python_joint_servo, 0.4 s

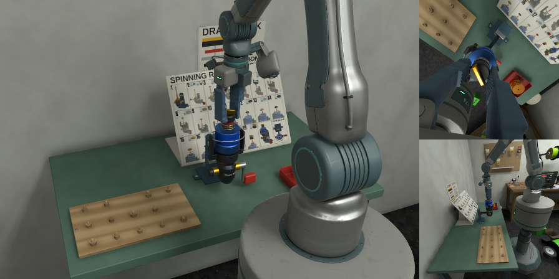R joints -21 14 122 0 43 159, 432 154 270, 1 0 -100, 67 -74 0, 36. Torso joints 253. Base. Camera -631 266 836, 85 -4 -52, -3 -100 2
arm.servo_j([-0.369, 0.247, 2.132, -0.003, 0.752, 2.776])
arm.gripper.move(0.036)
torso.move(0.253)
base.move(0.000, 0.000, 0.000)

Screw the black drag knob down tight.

arm.servo_j([-0.370, 0.243, 2.137, -0.005, 0.749, 2.886])
arm.gripper.move(0.046)
